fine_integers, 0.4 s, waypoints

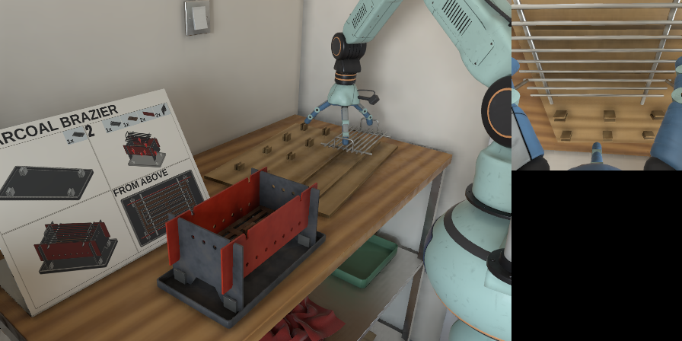R 494 -292 62, 0 -1 -100, 41 91 0, 142, tips 0 -107 129, 95 54 130, -95 55 129. Base. Camera -95 831 525, 57 -70 -43, -77 -63 1
49408,-29183,6207,6549,30687,-81,14210,0,-10717,12859,9491,5407,12968,-9458,5488,12920,0,0,0

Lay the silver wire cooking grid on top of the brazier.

49430,-29146,6966,6550,30739,-91,14186,0,-11375,12278,9839,5752,12533,-9545,5548,12818,2,-1,0
